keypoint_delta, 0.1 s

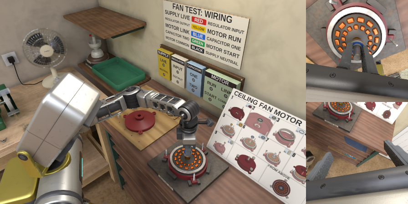R -60 569 248, 53 59 61, 85 -42 -33, 110. L 93 723 621, 0 100 0, -5 0 -100, 20. Base. Camera 831, -4 60 80, 100 7 0

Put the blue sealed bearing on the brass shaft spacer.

R501500500499500500499500500 L500518500500500501500500501 B500500500
